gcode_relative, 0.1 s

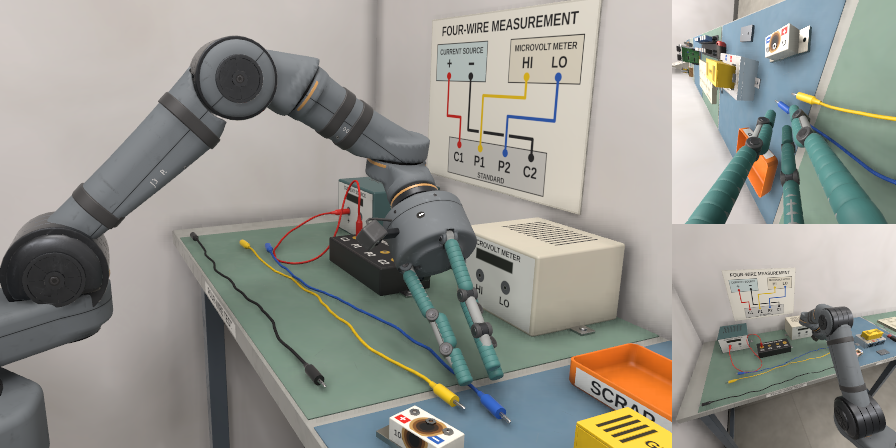R 400 -454 35, -49 -59 -65, -45 80 -39, 26. Base. Camera -175 -633 333, 82 51 -24, 53 -85 0

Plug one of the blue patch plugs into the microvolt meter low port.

G91 G1 X-4.6 Y-2.9 Z-2.0
